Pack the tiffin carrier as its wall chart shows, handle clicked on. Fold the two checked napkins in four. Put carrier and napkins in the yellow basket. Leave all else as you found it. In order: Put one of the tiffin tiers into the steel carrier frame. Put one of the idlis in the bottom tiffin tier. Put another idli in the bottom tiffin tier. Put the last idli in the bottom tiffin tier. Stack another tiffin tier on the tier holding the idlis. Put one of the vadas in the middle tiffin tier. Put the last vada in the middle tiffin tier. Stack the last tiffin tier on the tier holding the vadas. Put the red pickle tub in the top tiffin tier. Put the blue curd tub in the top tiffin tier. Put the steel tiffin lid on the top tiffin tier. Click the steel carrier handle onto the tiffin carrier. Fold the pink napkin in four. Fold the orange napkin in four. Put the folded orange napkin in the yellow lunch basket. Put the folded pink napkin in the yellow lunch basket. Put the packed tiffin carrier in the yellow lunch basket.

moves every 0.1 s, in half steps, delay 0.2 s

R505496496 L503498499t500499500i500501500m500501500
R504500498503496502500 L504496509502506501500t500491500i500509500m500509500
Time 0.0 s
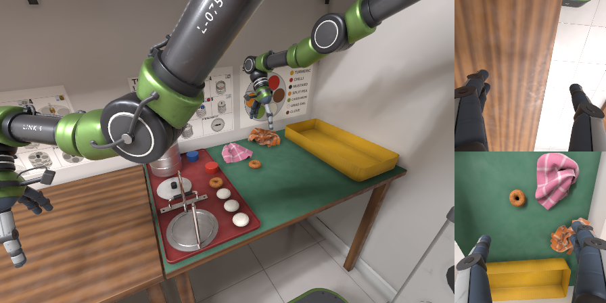C530 R535590474500600500459500591126t500425646i512574647m488574647e579505426 L391589329500600500541500409126t500575645i512426647m488426647e469530329

R504508498506488506500 L503496525504514500500t500488500i500512500m500512500
R505518499508480510500 L503494544507524500500t500489500i500511500m500511500
R507526500511472513500 L504494563509534501500t500489500i500511500m500511500
R507528500514466516500 L505492576509540501500t500489500i500511500m500511500
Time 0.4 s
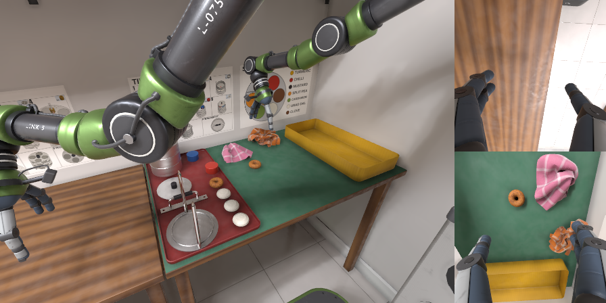C530 R535591475498600502456498590126t500425646i512574647m488574647e580507425 L391589331500600501536501407113t500566646i512436647m488436647e470530329

R509528496514462516500 L507492581510544499500t500499500i500501500m500501500
R512526496515462514500 L508492582510544499500t500488501i500509501m500509501
R514522492514462511500 L509492581510546499500t500497500i500503500m500503500
R515520491514462511500 L512492580509546501500
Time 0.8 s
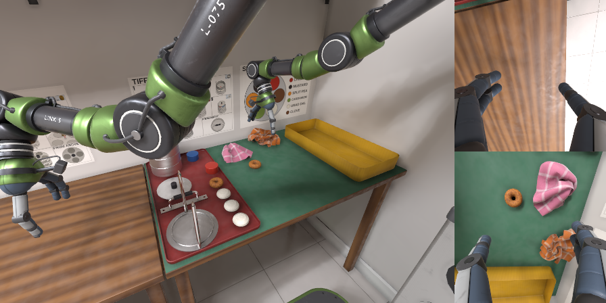C530 R536595475489599507441488579126t500425646i512574647m488574647e584516420 L392588344501600506515506401096t500557646i512444647m488444647e472531333

R517518487514460508500 L515492579507546500500t500497499i500502499m500502499
R521516485514460508500 L518490579507544500500t500479498i500515499m500515499
R525512482514460508500 L518488579506544501500t500500499i500500499m500500499
R529510480513462506500 L520488578506546501500t500505500i500497500m500497500
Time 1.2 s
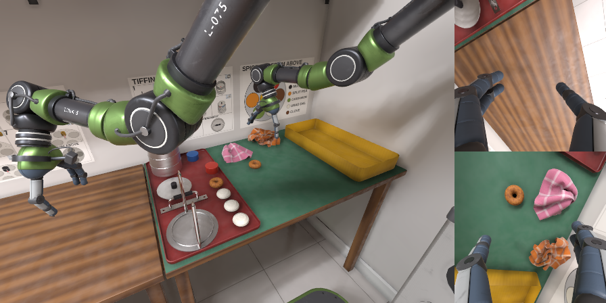C530 R538599474481597512425478563126t500425646i512574647m488574647e589525413 L393588357504599510489510401083t500550646i512450647m488450647e474531337

R531506477512462503500 L523488577506546501500
R533504473512462503500 L524488576504546500500
R534500471512460500500 L525490574504546500500
R538498469512460500500 L528490573503546502500
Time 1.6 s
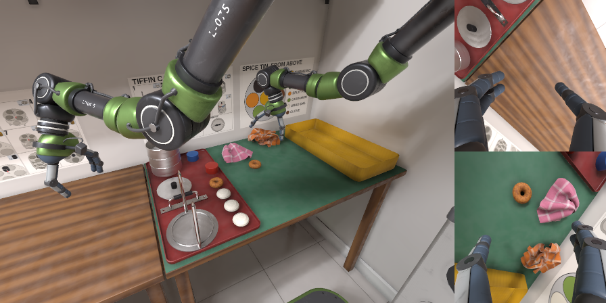C530 R542601471475596514414472543126t500425646i512574647m488574647e595534405 L396586371507599512463514408084t500551646i512450647m488450647e477532342

R540496468511460497500 L529488572503546502500
R544494466511462497500 L530488570502546504500
R548490464510462495500 L530486570501546503500
R549486462511462493500 L531486568501546503500
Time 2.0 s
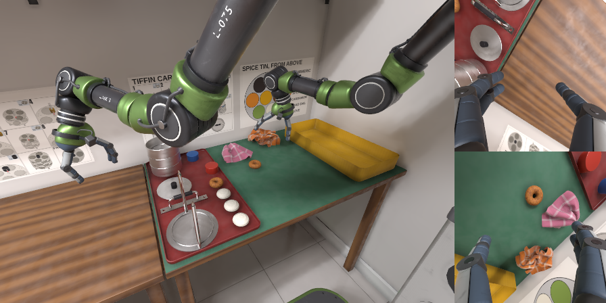C530 R547601466472595514407470520126t500425646i512574647m488574647e601540396 L400585383509599511440515421085t500551646i512450647m488450647e480533346

R553484460510462492500 L533486569500544504500
R556482459510464492500 L535486569501544505500
R558480458509464489500 L537486567501546505500
R562476456510466487500 L538484565500546504500
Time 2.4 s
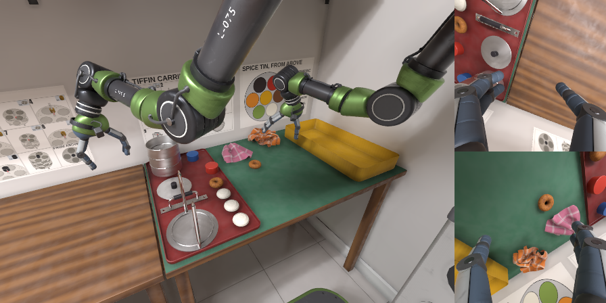C530 R555598460473595514404473498126t500425646i512574647m488574647e608545387 L405583394510599509422513439085t500551646i512450647m488450647e483533349

R565472455508466486500 L538484565499546506500
R568468455509466485500 L539484563499544506500
R572466455508466484500 L539484563498544508500
R573462453509468482500 L540484562498544508500
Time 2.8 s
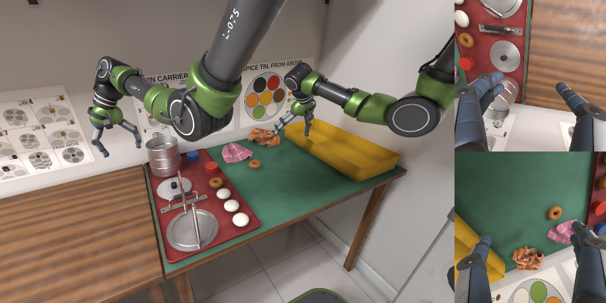C530 R565594453476596514405480477126t500425646i512574647m488574647e616549377 L411580405509599506408510462085t500551646i512450647m488450647e487534352

R576460453507468481500 L541484563499546509500
R579456452507470481500 L542482561498546511500
R581452451508470479500 L542482561498544511500
R574456456507474481500 L538484553498538511500
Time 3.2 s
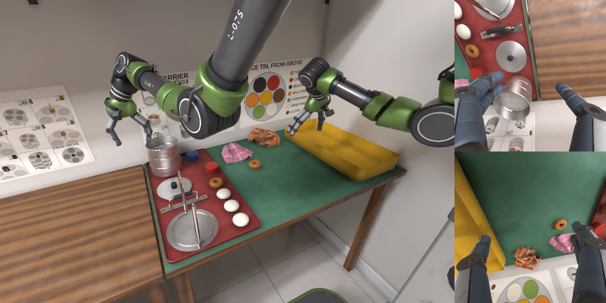C530 R577588445484598514409491459126t500425646i512574647m488574647e625551367 L417578416505600502401506486085t500551646i512450647m488450647e490534355

R557464464505480484500 L531486542499530506500
R538478476502488489500 L519492526500520504500
R519488488501494494500 L511494513
L504498505
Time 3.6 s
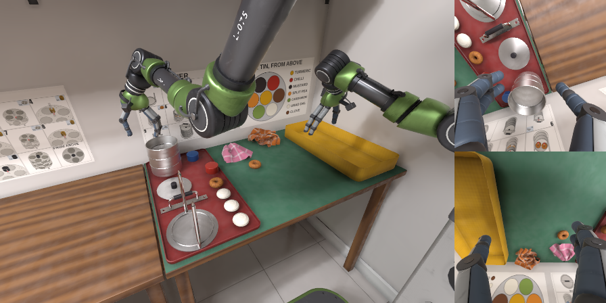C530 R589582439491598516416501446126t500425646i512574647m488574647e633551358 L422576424501600500400501508085t500551646i512450647m488450647e494535357

hold
hold
hold
hold
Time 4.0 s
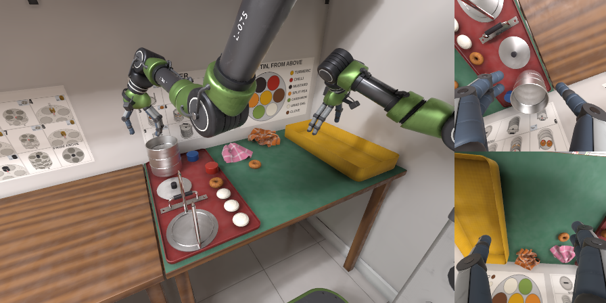C530 R590581438493598516417503445126t500425646i512574647m488574647e634550356 L423576426500600500401500510085t500551646i512450647m488450647e495535358

hold
R502500497 L502496497
hold
R505498496 L502496497
R504498498
hold
L504498498
hold
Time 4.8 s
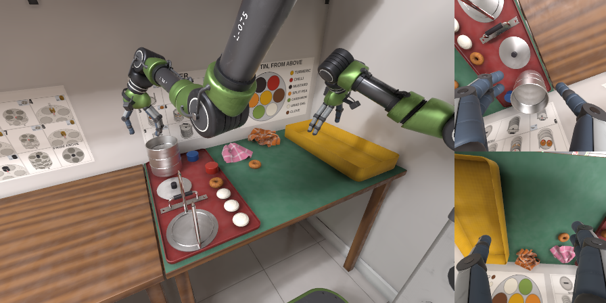C530 R590581437493598516417503445126t500425646i512574647m488574647e634550356 L423575426500600500401500510085t500551646i512450647m488450647e495535358

B501500500
B508497500
B521492500
B534487500
B541485500
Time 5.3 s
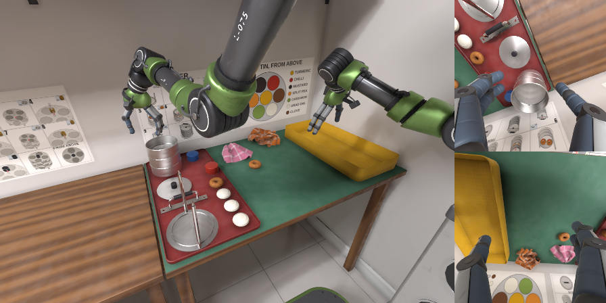C530 R590580439493598517417503445126t500425646i512574647m488574647e634550357 L423575427500600501401500510085t500551646i512450647m488450647e495535359

B544484500
B541485500
B533488500
B520492500
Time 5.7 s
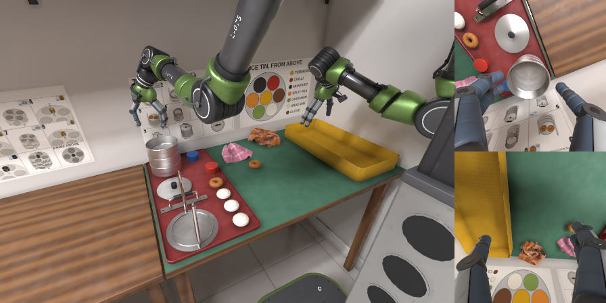C530 R589581460493598516417503445126t500425646i512574647m488574647e633550375 L422576448500600500401500510085t500551646i512450647m488450647e494535376

hold
hold
hold
hold
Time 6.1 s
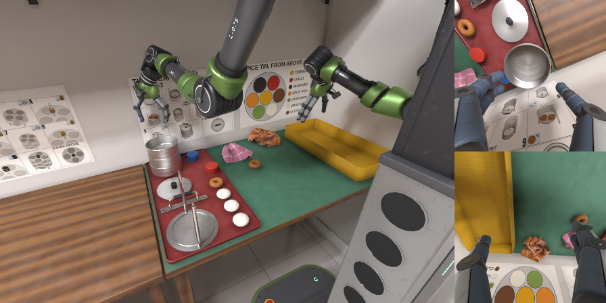C530 R589581467493598516417503445126t500425646i512574647m488574647e633550385 L422575455500600500401500510085t500551646i512450647m488450647e494536386

hold
hold
hold
hold
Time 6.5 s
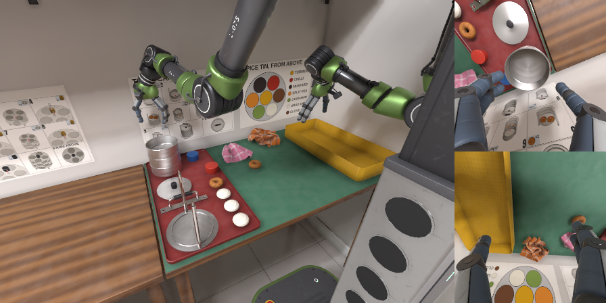C530 R588581466493598516417503445126t500425646i512574647m488574647e633550385 L422576454500600500401500510085t500551646i512450647m488450647e493535386

hold
hold
hold
hold
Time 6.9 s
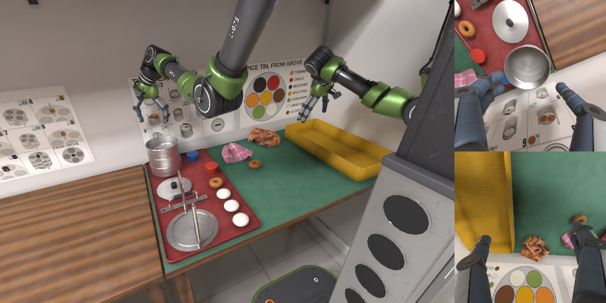C530 R589581466493598516417503445126t500425646i512574647m488574647e633550385 L422575454500600500401500510085t500551646i512450647m488450647e493535386

hold
L503514502
L505530503
L507550507
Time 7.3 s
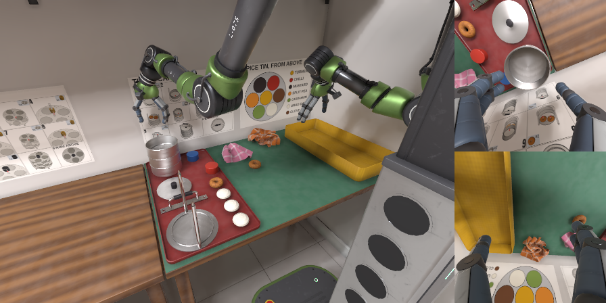C530 R588581466493598516417503445126t500425646i512574647m488574647e633550385 L422576454500600500401500510085t500551646i512450647m488450647e493535386

L508564510
L509572512
L508576514
L509576512
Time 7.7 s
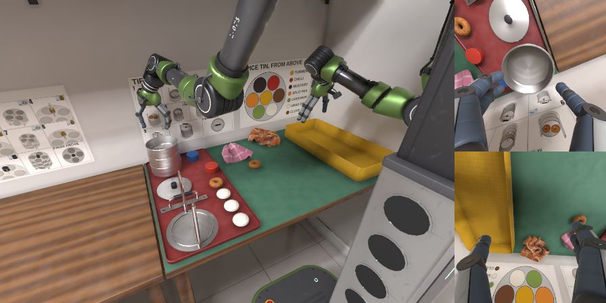C530 R589581466493598516417503445126t500425646i512574647m488574647e633550385 L422584456500600500401500510085t500551646i512450647m488450647e494535386

L508576510
L506576506
L503574502
L503562499
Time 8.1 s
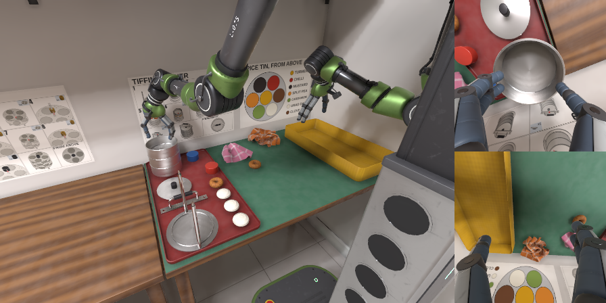C530 R589581466493598516417503445126t500425646i512574647m488574647e633550385 L423597458500600500401500510085t500551646i512450647m488450647e494535388

L503546499
L503526499
hold
L502506497
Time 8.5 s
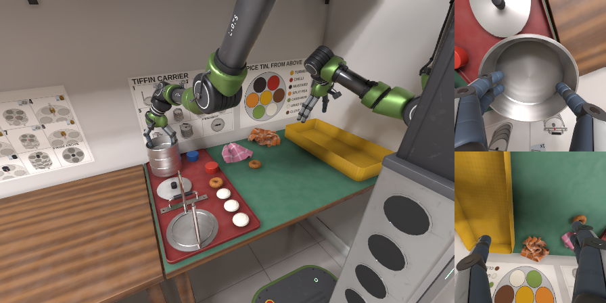C530 R589581466493598516417503445126t500425646i512574647m488574647e633550385 L423607458500600500401500510084t500550646i512450647m488450647e493534389

hold
Lt500503500
Lt500503499m500498499
Lt500512499i500490499m500489499
Lt500519498i500483499m500481499
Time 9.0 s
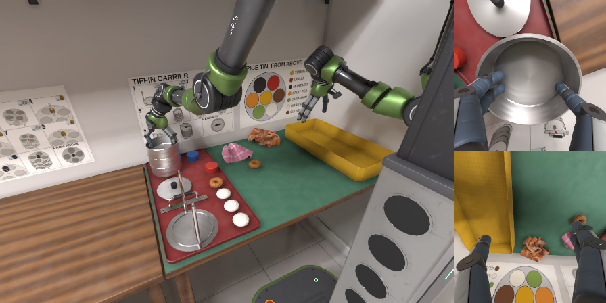C530 R589581466493598516417503445126t500425646i512574647m488574647e633550385 L424608458500600500401500510082t500550646i512450647m488451647e493534389

Lt500522498i500480498m500479498
Lt500524496i500479497m500478496
Lt500526495i500479496m500477495
Lt500528493i500478494m500475494
Lt500530492i500477493m500474493
Lt500531490i500476492m500473491
Lt500533488i500474491m500472490
Lt500513496i500490497m500488496
Lt500499499i500500499m500499499
Lt500491499i500507499m500506499
Lt500497499i500502499m500501499
Lt500503499i500498499m500498499
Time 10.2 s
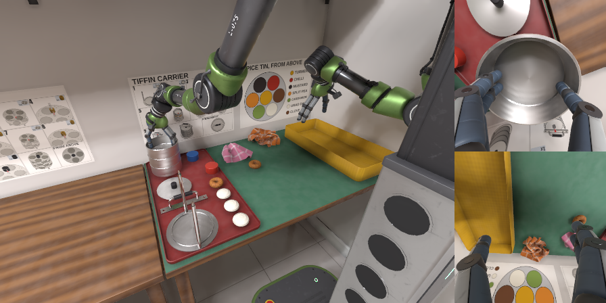C530 R589581466493598516417503445126t500425646i512574647m488574647e633550385 L423608458499600501401499510088t500552648i512447649m488447649e493534389

Lt500517498i500487498m500487498
hold
Lt500516497i500488498m500487498
Lt500518496i500486497m500486497
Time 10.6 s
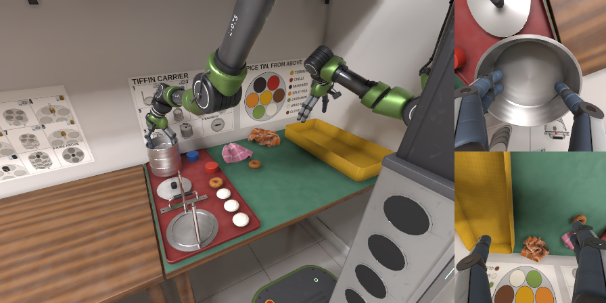C530 R589581466493598516417503445126t500425646i512574647m488574647e633550385 L424609458500600500401500510086t500551648i512448649m488448649e493534389

Lt500520495i500484496m500484496
Lt500523494i500482496m500482495
Lt500525493i500480495m500480494
Lt500527492i500478494m500479493
L503494499t500530491i500477493m500477493
L503490499t500532490i500475492m500475492
L503484499t500534488i500474491m500473491
L501478498t500536487i500472490m500471490
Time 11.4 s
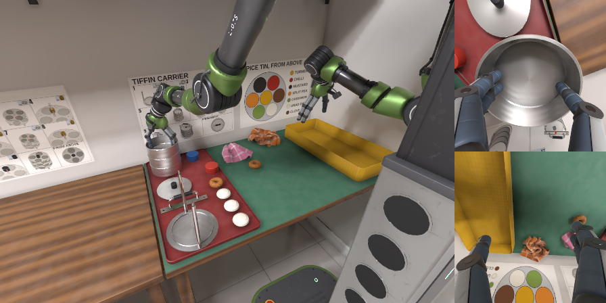C530 R589581466493598516417503445126t500425646i512574647m488574647e633550385 L424608458500600500401500510088t500552648i512447649m488447649e493534389

L501476498t500538486i500470490m500469490
L501474498t500538485i500468489m500466489
L502476497t500539485i500466488m500465488
L502480497i500464487m500463486
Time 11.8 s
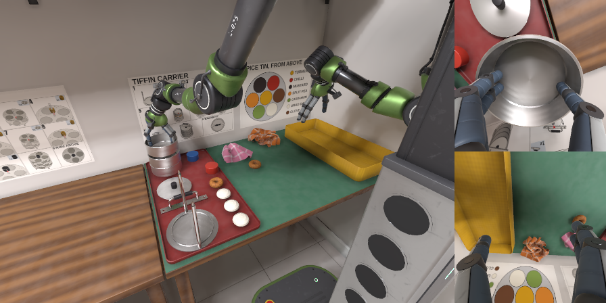C530 R589581466493598516417503445126t500425646i512574647m488574647e633550385 L423605458500600500401500510089t500553648i512447649m488448649e493534389

L501486498t500540485i500463486m500462485
Lt500541484i500462485m500461484
Li500460484m500459483
Lt500542484i500459483m500458482
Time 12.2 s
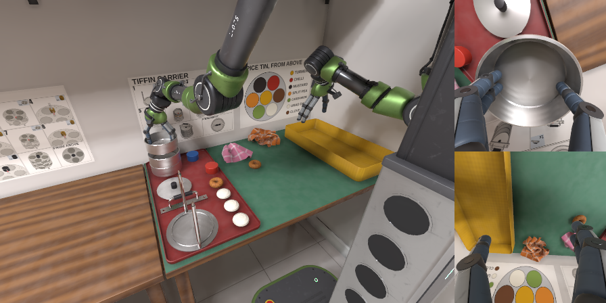C530 R589581466493598516417503445126t500425646i512574647m488574647e633550385 L424603458500600500401500510089t500552648i512446649m488446649e494534388

L503496499i500458481m500457480
Lt500543483i500458480m500456480
Li500458479m500456479
Li500458479
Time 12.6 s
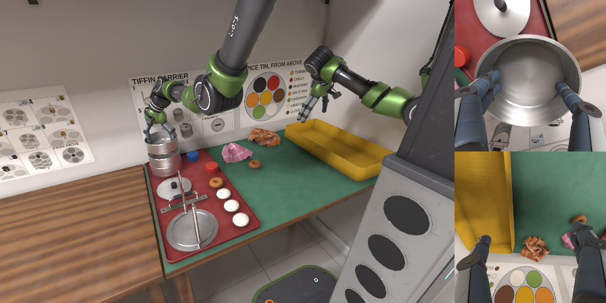C530 R589581466493598516417503445126t500425646i512574647m488574647e633550385 L423602458500600500401500510090t500551649i512443649m488444648e494534388

Lt500517495i500488496m500488496
L501496498t500501498i500503499m500504499
L501494498t500491498i500512500m500513500
Lt500497499i500508500m500508500
L502492497t500501499i500502500m500502500
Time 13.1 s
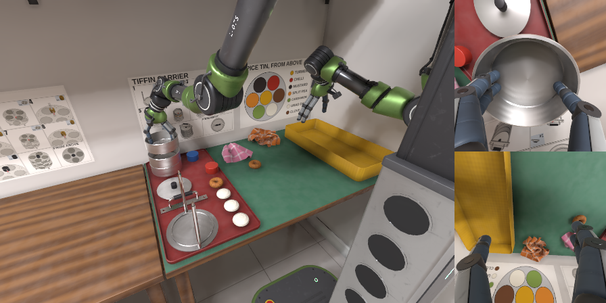C530 R589581466493598516417503445126t500425646i512574647m488574647e633550385 L424602458500600500401500510086t500548648i512445648m488445648e494534388

L502494497t500517499i500489499m500488499
L502494497
Lt500512499
hold
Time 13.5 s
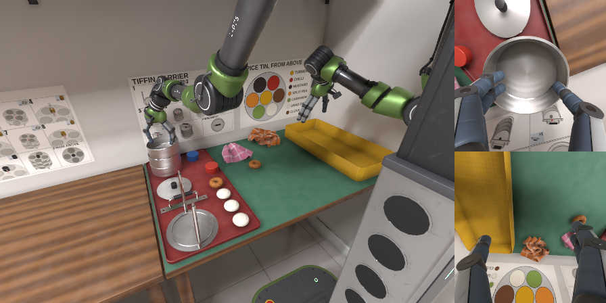C530 R589581466493598516417503445126t500425646i512574647m488574647e633550385 L423601458500600500401500510083t500549647i512449648m488449648e494535388

Li500500499m500499499
Lt500494499i500508499m500508499
Lt500491499i500511500m500510500
Lt500490499i500511500m500511500
Lt500496500i500505500m500505500
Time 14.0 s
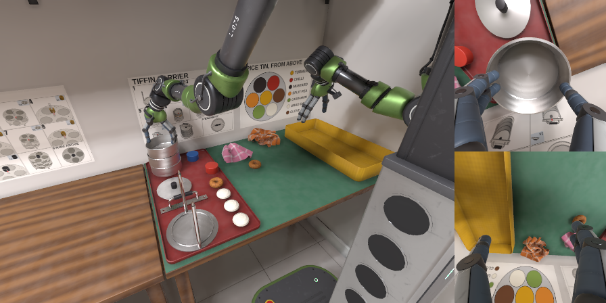C530 R589581466493598516417503445126t500425646i512574647m488574647e633550385 L424601458500600500401500510097t500558646i512444647m488444647e494535388

Lt500496500i500504500m500504500
Lt500488500i500509500m500508500
Lt500499500i500501500m500501500
Lt500501500
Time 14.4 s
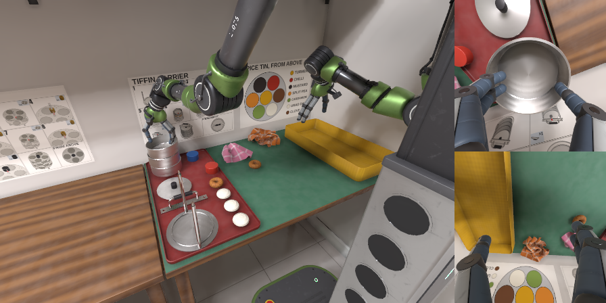C530 R589581466493598516417503445126t500425646i512574647m488574647e633550385 L423601458500600500401500510079t500549646i512454647m488453647e494535388

L503504499t500504500i500497500m500498500
L504510498
L504516498
L502520497
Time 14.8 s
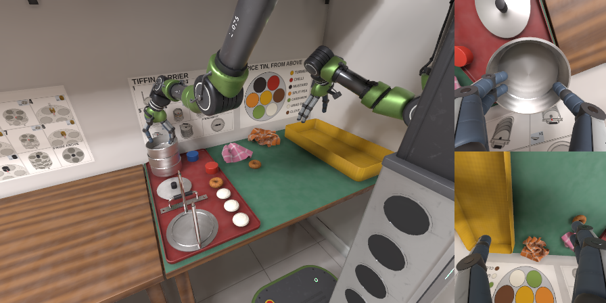C530 R589581466493598516417503445126t500425646i512574647m488574647e633550385 L423601458500600500401500510074t500546646i512455647m488455647e494535388

L502522497
L503522499
L504522498
L504518498
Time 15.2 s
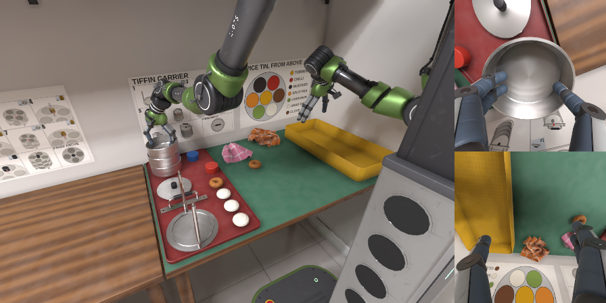C530 R589581466493598516417503445126t500425646i512574647m488574647e633550385 L424605458500600500401500510074t500546646i512455647m488455647e494534388

L504516498
L503512499
L502508497
L502504497
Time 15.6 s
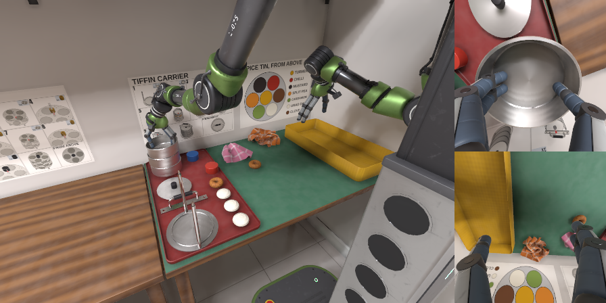C530 R589581466493598516417503445126t500425646i512574647m488574647e633550385 L424608458500600500401500510074t500546646i512455647m488455647e493534389

hold
Li500499500
hold
hold
L501500498t500503500i500496500m500496500
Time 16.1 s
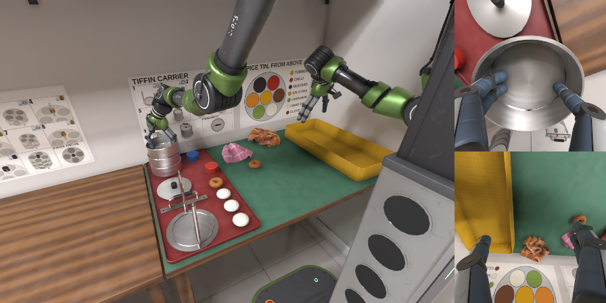C530 R589581466493598516417503445126t500425646i512574647m488574647e633550385 L424609458500600500401500510074t500546646i512455647m488455647e493534389

L498500499i500495500
L497500498i500495500m500495500
L497502498
L497502498i500499500m500496500
L497502498i500501500
L498504499m500496500
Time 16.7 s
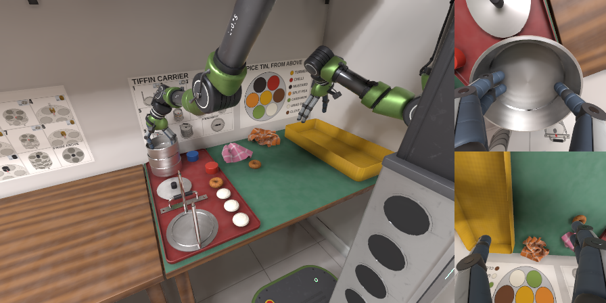C530 R589581466493598516417503445126t500425646i512574647m488574647e633550385 L423610458500600500401500510079t500548646i512451647m488453647e493533389

L501506498
Lt500503499
hold
Li500502500
Lt500504500m500496500
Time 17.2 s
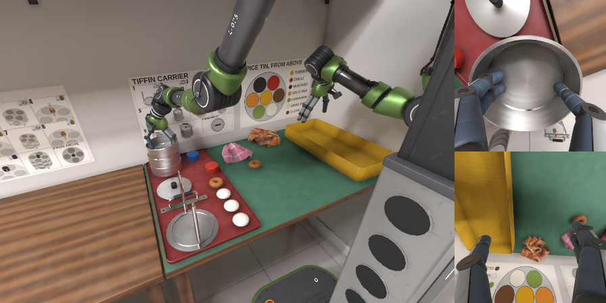C530 R589581466493598516417503445126t500425646i512574647m488574647e633550385 L423610458500600501401500510079t500548645i512451647m488453646e492533390

hold
L501506498
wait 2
L503504499499500497500t500504500
L504502498499500495500m500496501
L505502499500500493500
L504500500501500491500
L504500500
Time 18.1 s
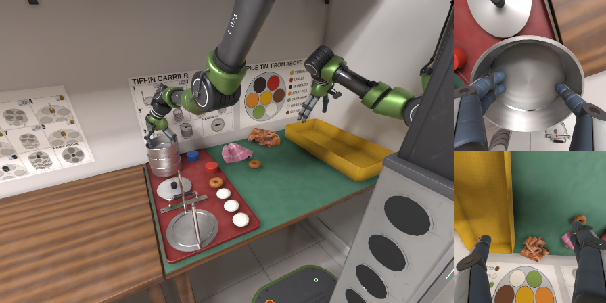C530 R589581466493598516417503445126t500425646i512574647m488574647e633550385 L424610458502600500401502510080t500550646i512453647m488452647e492533390

Lt500502499i500499500
hold
Li500498500m500496499
hold
L503498499
